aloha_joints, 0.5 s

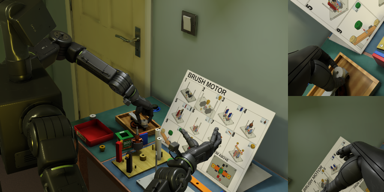R joints -6 53 -3 125 30 -6 118, 505 -220 250, 42 89 16, 90 -43 1, 81, tips 13 -10 103, 18 89 104, 3 90 105, -11 90 102, -24 88 86. L joints 91 54 -114 109 48 -48 66, 535 206 52, -2 1 -100, -98 18 2, 10, tips 12 -24 104, 12 -55 105, 6 -37 53, -8 -36 47, -19 -35 43. Torso joints 672. Base. Camera -98 -1059 884, 40 80 -45, 90 -45 0
[1.593, 0.945, -1.984, 1.911, 0.835, -0.834, 1.144, 0.12, 0.012, -0.024, 0.104, 0.012, -0.055, 0.105, 0.006, -0.037, 0.053, -0.008, -0.036, 0.047, -0.019, -0.035, 0.043, -0.102, 0.920, -0.052, 2.174, 0.525, -0.097, 2.067, 1.00, 0.013, -0.010, 0.103, 0.018, 0.089, 0.104, 0.003, 0.090, 0.105, -0.011, 0.090, 0.102, -0.024, 0.088, 0.086, 0.672, 0.000, 0.000, 0.000]

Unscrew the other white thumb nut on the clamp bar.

[1.696, 0.638, -2.121, 1.830, 0.949, -1.380, 2.143, 0.00, 0.015, -0.048, 0.094, 0.018, -0.030, 0.094, 0.005, -0.037, 0.053, -0.008, -0.036, 0.047, -0.018, -0.035, 0.043, -0.094, 0.922, -0.055, 2.172, 0.528, -0.101, 2.069, 1.00, 0.013, -0.010, 0.103, 0.018, 0.089, 0.104, 0.003, 0.090, 0.105, -0.011, 0.090, 0.102, -0.024, 0.088, 0.086, 0.670, 0.000, 0.000, 0.000]
